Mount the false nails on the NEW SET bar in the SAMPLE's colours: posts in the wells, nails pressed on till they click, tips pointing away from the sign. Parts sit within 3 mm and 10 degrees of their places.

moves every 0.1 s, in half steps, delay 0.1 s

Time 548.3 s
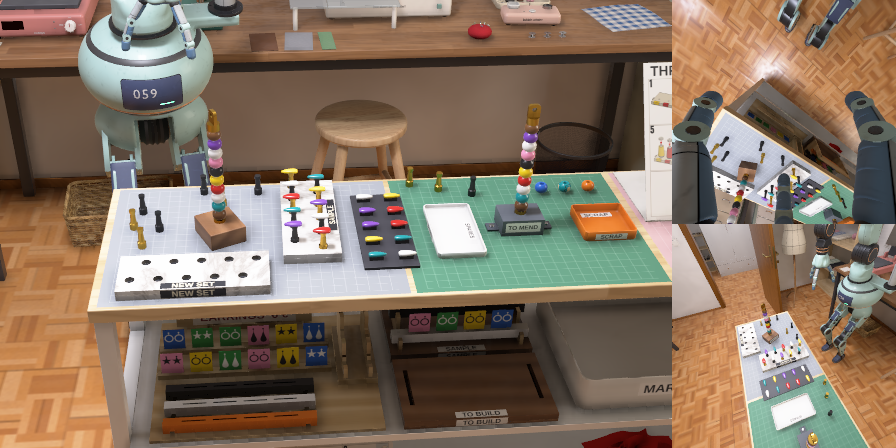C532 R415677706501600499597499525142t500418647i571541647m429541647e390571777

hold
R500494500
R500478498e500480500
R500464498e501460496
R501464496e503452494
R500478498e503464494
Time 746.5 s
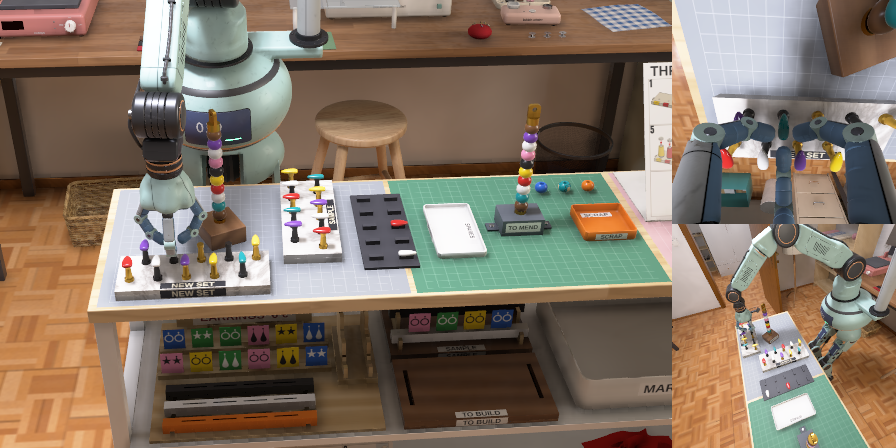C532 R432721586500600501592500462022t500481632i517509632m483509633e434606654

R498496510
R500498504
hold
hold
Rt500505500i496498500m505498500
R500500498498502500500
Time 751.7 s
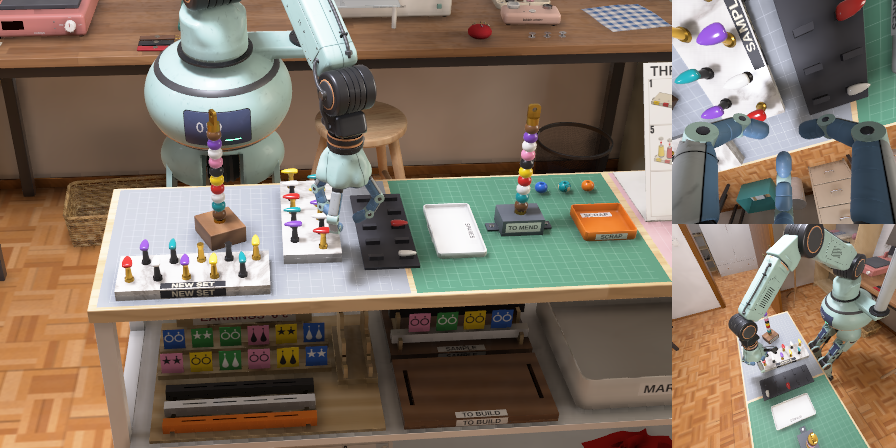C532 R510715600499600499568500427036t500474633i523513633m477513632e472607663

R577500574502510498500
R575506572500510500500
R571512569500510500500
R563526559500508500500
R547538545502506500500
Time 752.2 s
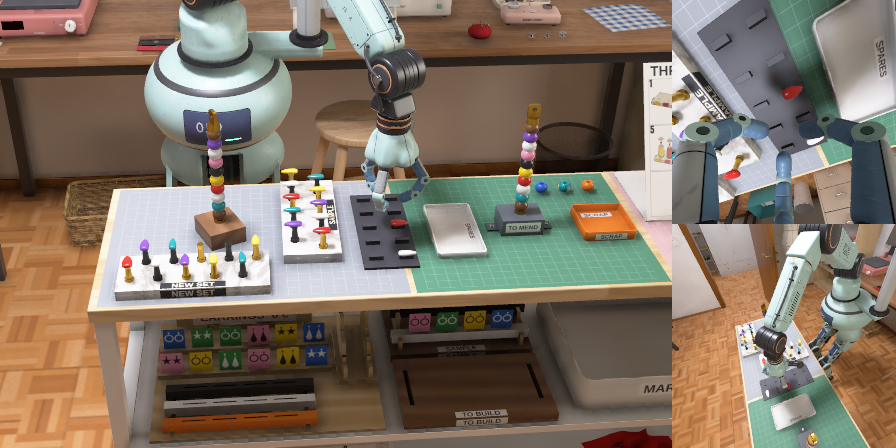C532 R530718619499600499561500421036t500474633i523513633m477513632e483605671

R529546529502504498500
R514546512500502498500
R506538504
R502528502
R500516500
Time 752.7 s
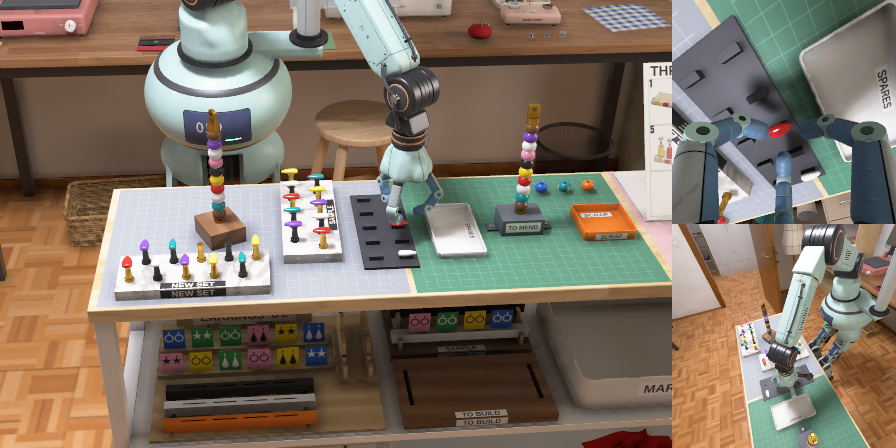C532 R534729623500600500560500420036t500474633i523513633m477513632e487611670

R498510500
hold
R500502500
hold
hold
R500508500500502500500t500505500i496498500m504498500
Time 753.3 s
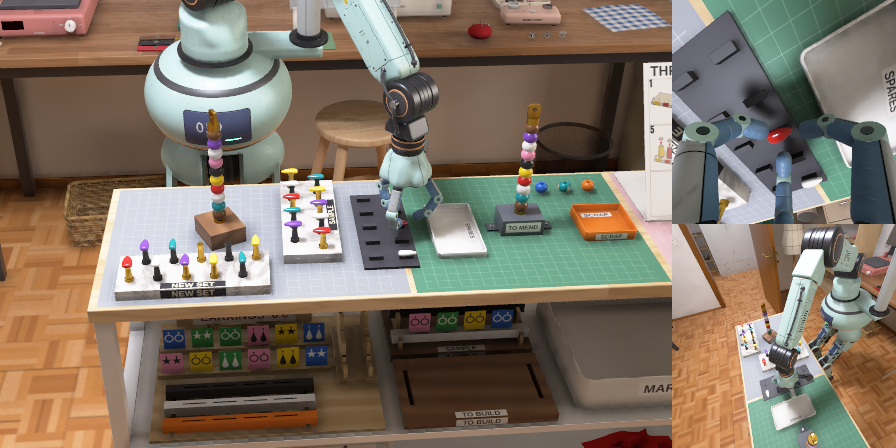C532 R534731623500600500560500420036t500474633i523513633m477513632e487612670

R500516498500504500500
R500514498500504500500t500505500i496498500m504498500
R500508500t500503500i496498500m504498500
Rt500503500i496498500m504498500
Rt500503500i496497500m504498500
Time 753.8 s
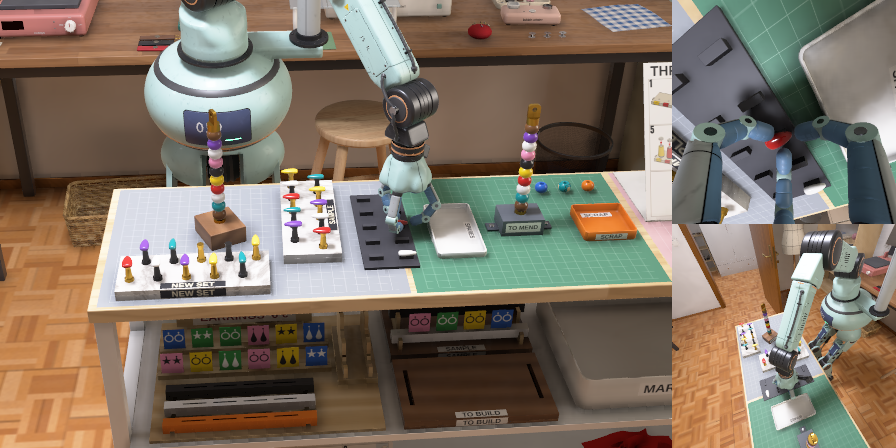C532 R534733623500600500558500418024t500480633i517510633m483510632e488614669

Rt500503500i496497500m504497500
Rt500504500i496497500m504497500
Rt500504500i495498500m504497500
Rt500500499i498500499m501499499
R500496500t500502498i496498497m504498497
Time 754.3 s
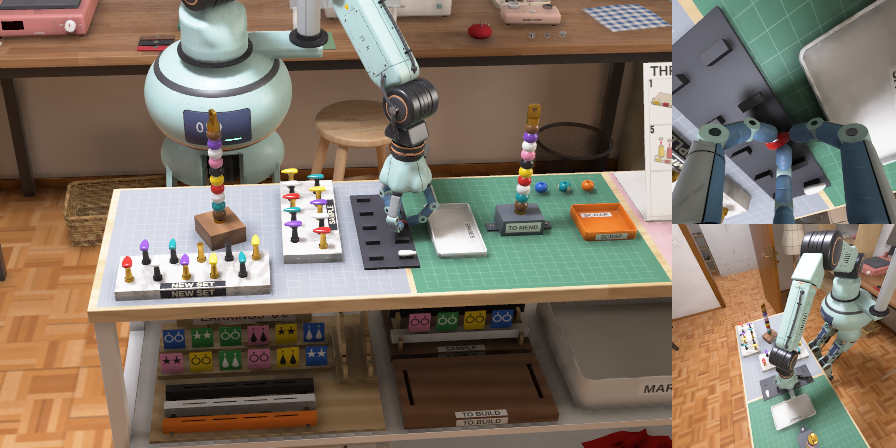C532 R534733623500600500558500418016t500483633i514508634m486508634e488613669

R500490500t500502497i496497496m505497496
R500488500t500504498i496497497m505497497
R500490500
hold
hold
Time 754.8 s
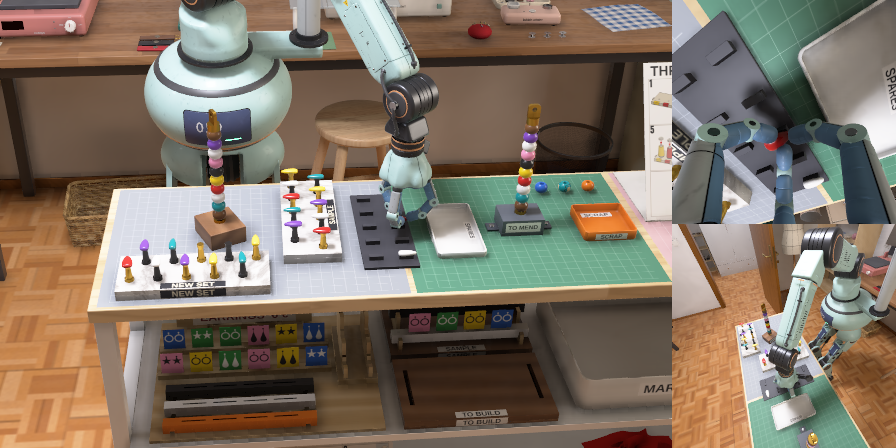C532 R534731623500600500558500418014t500483632i512507632m488508632e487612669

hold
R500480498500498500500
R496458496500492500500
R484444488500486500500
R470440477502480500500
R453450461502474500500
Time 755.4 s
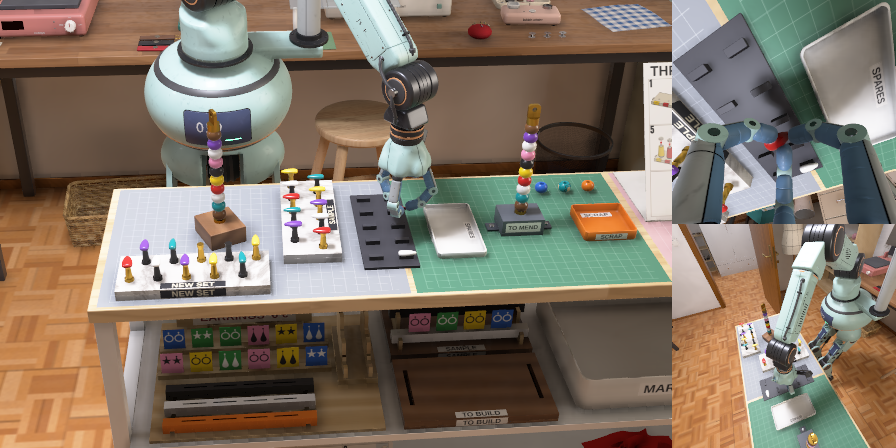C532 R532721621500600500564500423014t500484632i512507632m488508632e483605671

R437466449500470500500m504496497
R429482443500466500500
R427494442500464500500i495498498
R429498443500464500500
R431500445500464500500i496498498
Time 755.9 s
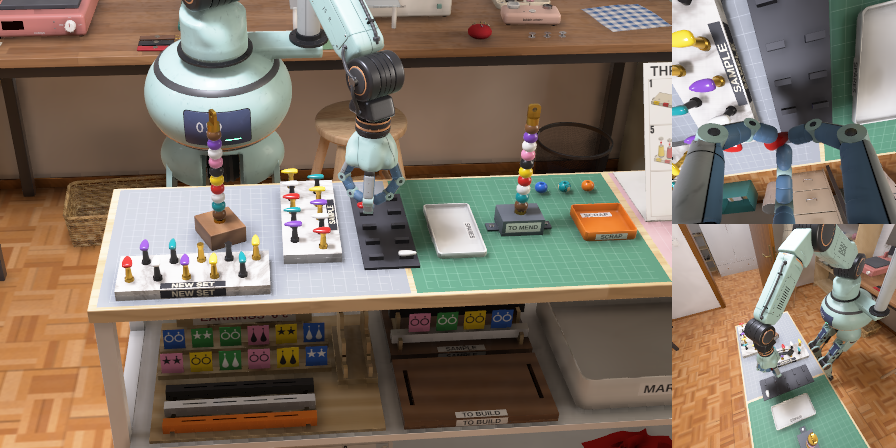C532 R514715606500600500584500446014t500483632i512507632m487508632e473604665

R433502447500464502500
R435502451500464502500t500503498
R435500451500464500500
R435500453500464500500
R433500455500464500500
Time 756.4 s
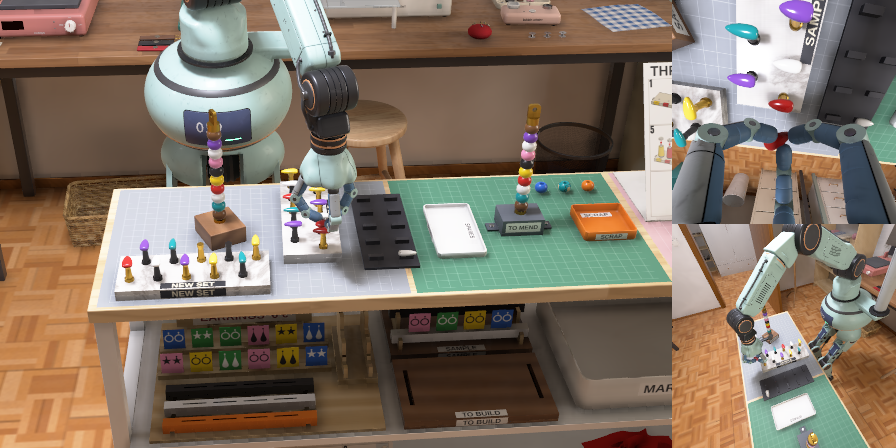C532 R495715592500600500598500478014t500483632i512507632m487507632e464608658

R429500457500464500500
R425500460500462500500
R423500468500464500500
R416500480500464500500
R410500494500464500500
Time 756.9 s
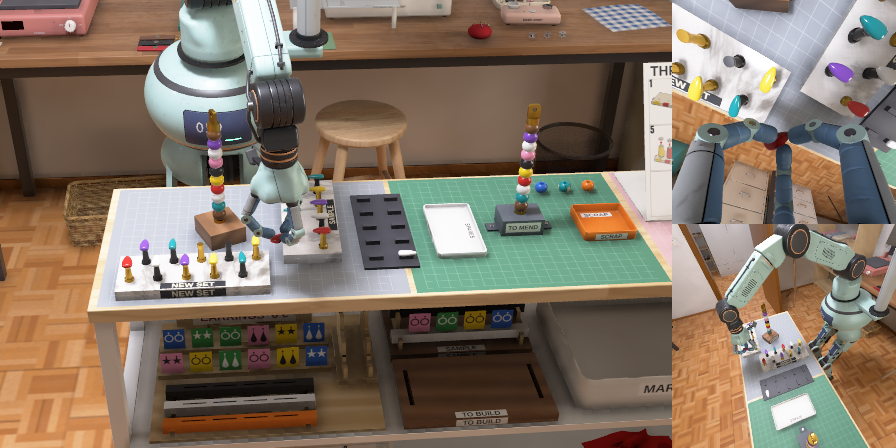C532 R475715581500600501599500513014t500483632i512507632m487507632e453610654

R412500514498464500500
R413500532498466500500
R421502538500472502500
R429506537502476502500
R445510529500482500500
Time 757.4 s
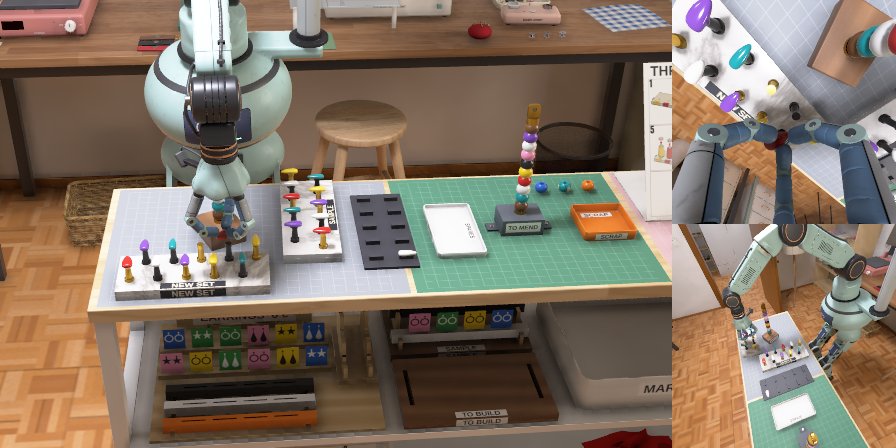C532 R451715587500600500590500543014t500483632i512507632m487507632e442602657

R462516519500488500500
R482520512i496498497m503497498
R494522504500498500500
R500516500500498500500
R500510500
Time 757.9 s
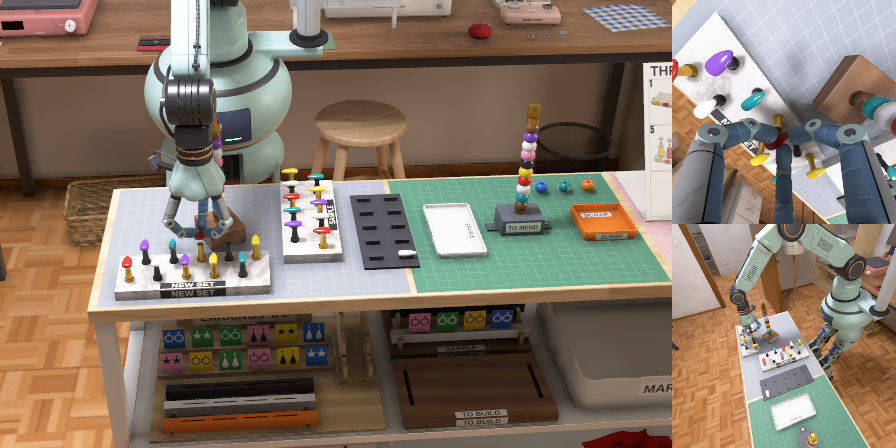C532 R444720591500600500587500550014t500483632i512507632m487507632e440602657

hold
R500502500
hold
hold
R500504500500492500500
R500510502500484500500
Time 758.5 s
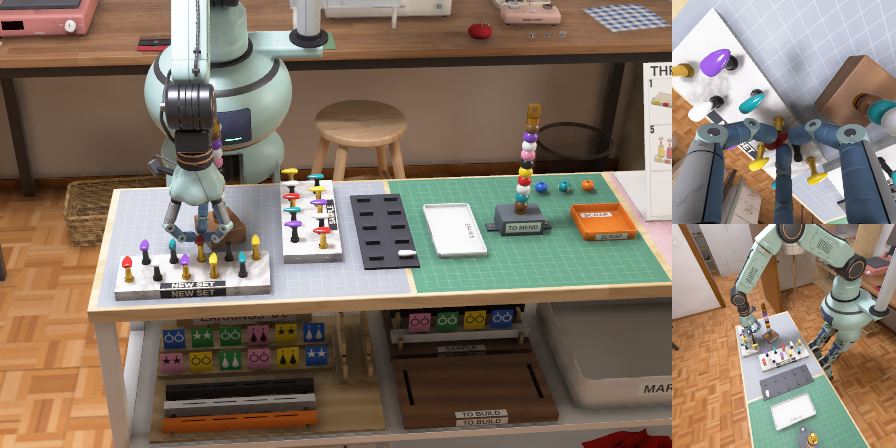C532 R444721591500600500585500553014t500483632i512507632m487507632e440602657

R500510502
R500508500500496500500
hold
hold
hold
R500502500t500502499i497498498
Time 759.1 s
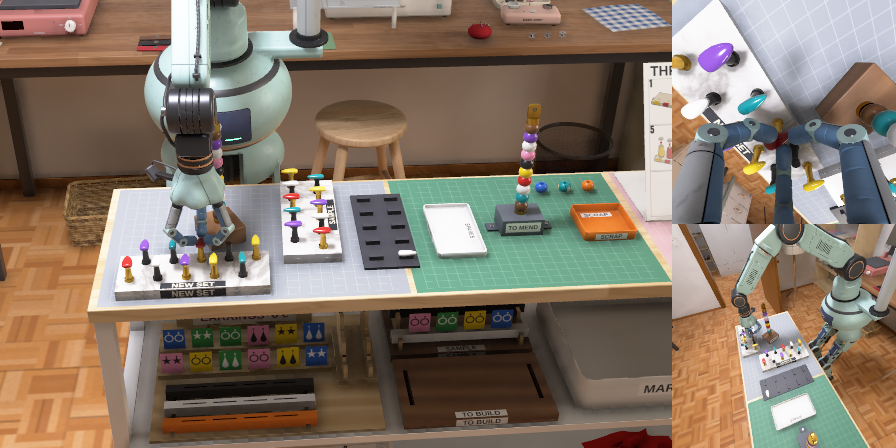C532 R444723591500600500582500557014t500483632i512507632m487507632e440603656

Rt500501499i499499499m501499499
Rt500499500i501501500m499501500
Rt500497500i503502500m497502500
Rt500495500i505503500m495503500
Rm496502500
